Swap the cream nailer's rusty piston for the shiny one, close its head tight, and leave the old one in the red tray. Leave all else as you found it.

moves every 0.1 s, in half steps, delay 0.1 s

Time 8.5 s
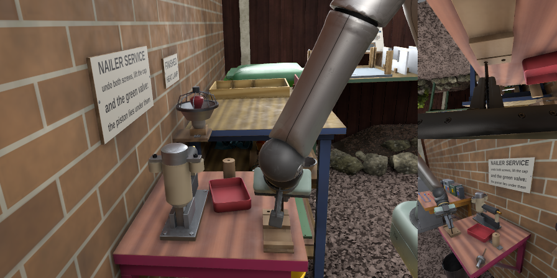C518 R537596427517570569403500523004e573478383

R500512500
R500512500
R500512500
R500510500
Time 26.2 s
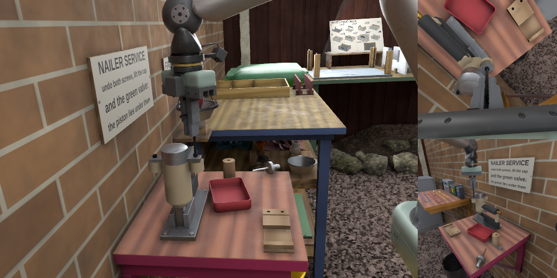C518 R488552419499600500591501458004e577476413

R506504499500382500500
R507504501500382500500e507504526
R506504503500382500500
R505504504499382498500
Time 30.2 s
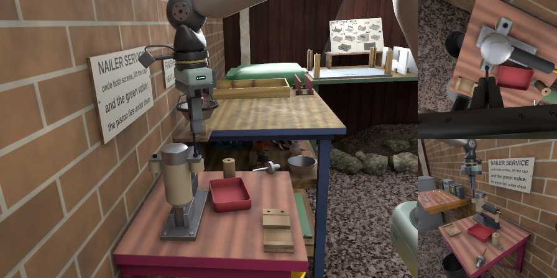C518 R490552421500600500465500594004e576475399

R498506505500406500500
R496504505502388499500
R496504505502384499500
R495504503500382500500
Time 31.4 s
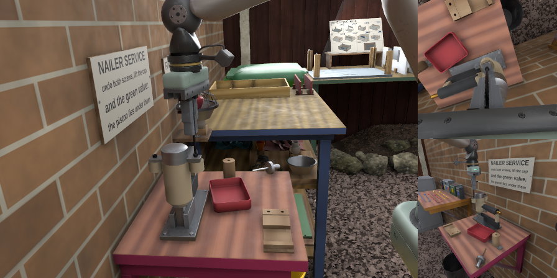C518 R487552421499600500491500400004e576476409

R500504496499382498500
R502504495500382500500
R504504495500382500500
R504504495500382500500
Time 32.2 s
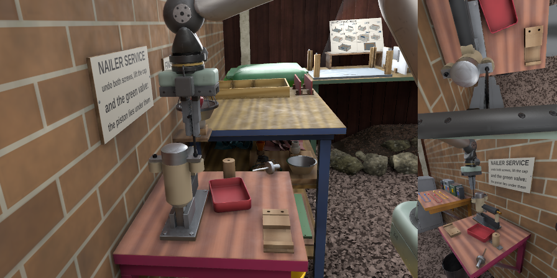C518 R489552419499600499600501502004e578476415

R506504503502382499500
R506504503502382499500
R505502504499392498500e503506528
R502494504499432498500
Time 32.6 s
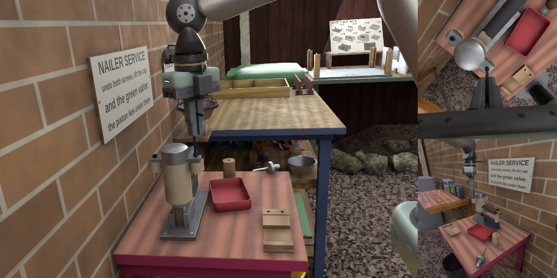C518 R490552420500600500564500577004e579476420

R501484502500484500500
R499484498501544502500
R496494497500592500500
R494502497499612498500
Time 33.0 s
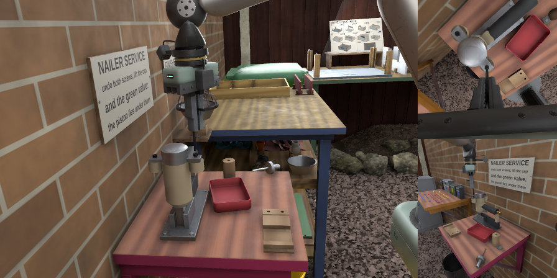C518 R489549420500600499587500548004e579476419

R494502497500616500500
R495500498500616500500
R494498501500616500500
R495500503500616500500
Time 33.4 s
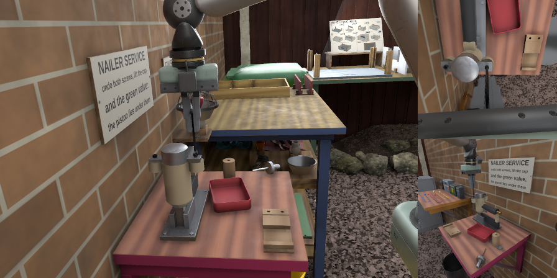C518 R488550420500600500596500473004e578476415

R495500503500616500500
R496500505500618500500
R496500505500618500500
R498500505500616500500
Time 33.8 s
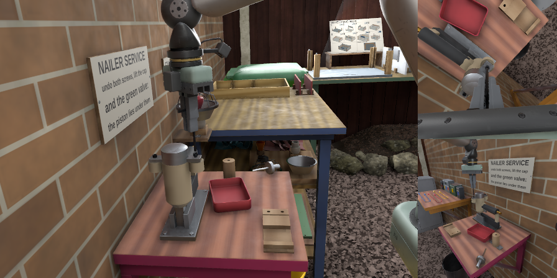C518 R487550421499600500528500404004e576476411

R501500506500616500500
R501500506500616500500
R501500506500616500500
R503500505500616500500
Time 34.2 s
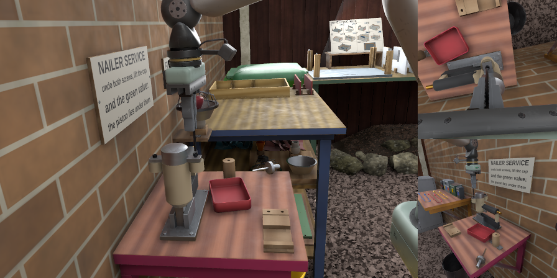C518 R487550422500600501443500418004e576476408

R505500504500616500500
R505500502500618500500
R505500502500618500500
R507500501500616500500
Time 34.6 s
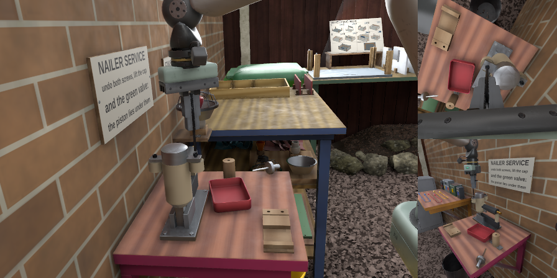C518 R489549422500600501402500483004e576475404

R507500501500616500500
R505500497500616500500
R504500495500616500500
R504500495501616502500
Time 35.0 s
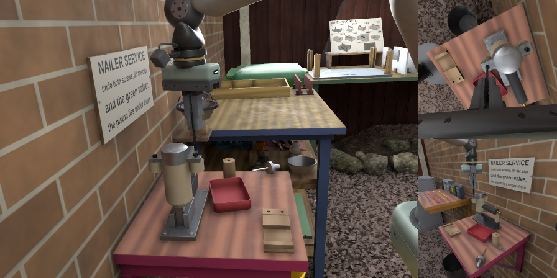C518 R490550422501600500425500566004e576475401

R503502496501608502500
R502510499500568500500
R500518500500516500500
R499514503500454500500
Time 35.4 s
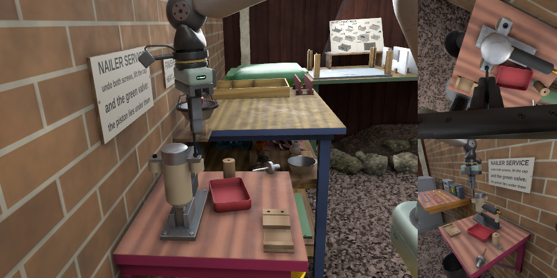C518 R490552421500600500466500594004e576475399

R498506505500406500500e500500521
R496504505499386498500
R496504505502380499500
R495504503502380499500
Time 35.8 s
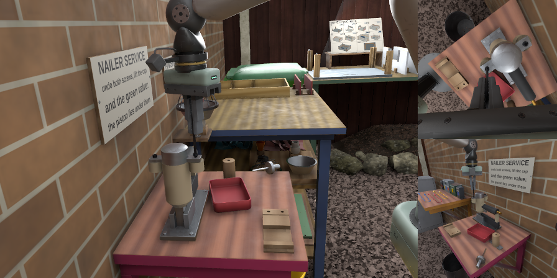C518 R489552422500600500409500542004e576475403

R495504503500382500500
R494504501499382498500
R495504498502382499500
R495504498502382499500
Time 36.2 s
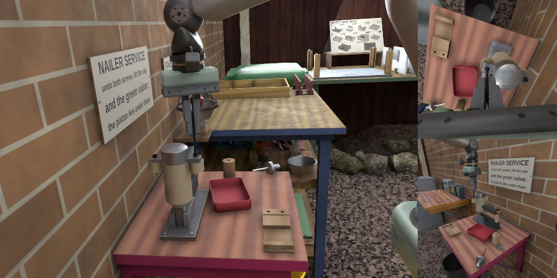C518 R488552422499600501416500446004e576475406

R496504497500380500500
R496504497499380498500
R497504495502382499500
R499504494502382499500
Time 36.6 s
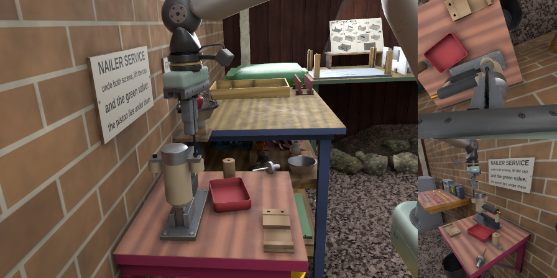C518 R487552421500600500479500402004e576476409

R502504495500382500500
R503504496499380498500
R504504495500380500500
R505504497500382500500
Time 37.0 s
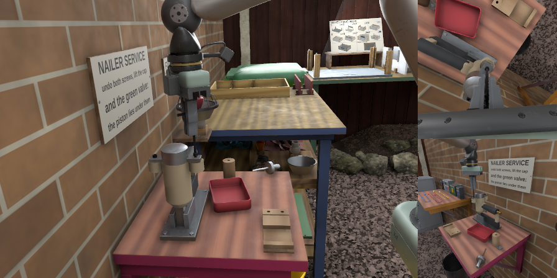C518 R488552420499600500563500423004e577476412

R505504497502382499500
R506504499501382497500e504502525
R507504501500380500500
R508504502500380500500
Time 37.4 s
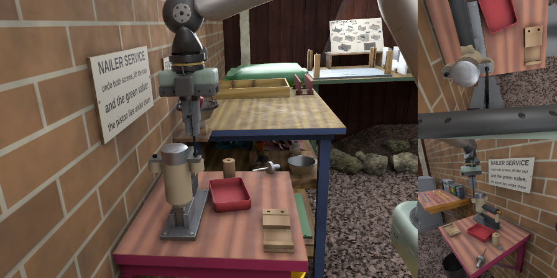C518 R489552419499600499599501512004e578476417

R506504503502382499500
R505504504501382497500
R505504504499388498500
R504504503500430500500
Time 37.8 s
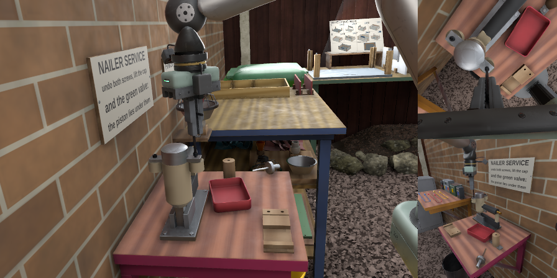C518 R490551420500600500564500577004e579476421

hold
hold
R501504502499498498500
hold
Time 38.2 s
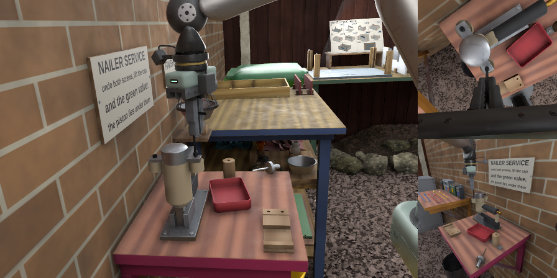C518 R490551420500600500555500583004e579476421

hold
R500494500
R500484500500508500500
R499484498500548500500
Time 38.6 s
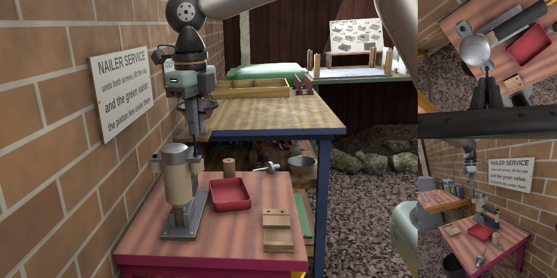C518 R490550420500600500557500582004e579476421

R496494497500592500500
R494502497500612500500
R495500498500616500500
R495500498500618500500
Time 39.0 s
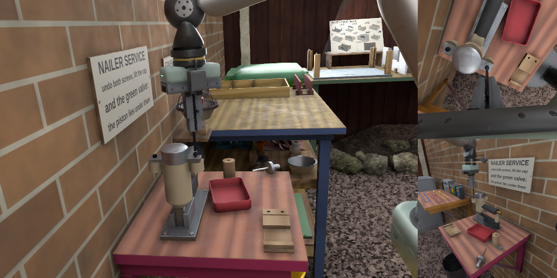C518 R489549419500600499599500517004e578476417

R494500501500618500500
R495500503500616500500
R495500503500616500500
R495500503500616500500
